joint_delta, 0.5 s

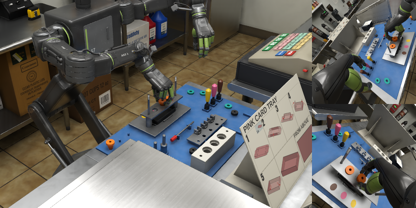R joints 97 22 -101 119 54 -79 93, 434 1 102, 0 1 -100, 99 16 0, 22, tips 14 26 124, 24 64 125, 7 62 125, -10 43 56, -22 42 51. L joints 93 74 -73 118 94 -70 11, 433 259 220, 0 -1 -100, -82 58 0, 55, tips 15 -12 125, 24 -82 125, 6 -82 125, -10 -40 66, -21 -39 60. Torso joints 379. Base. Camera 1179 -1021 908, -51 67 -55, 79 61 0

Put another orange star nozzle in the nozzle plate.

R494496498498493499504485t505527491i498487496m499486494r500500500l500500499 L500500500500500500500501t500499500i500501500m500500500r500500500l501500499 B500500500
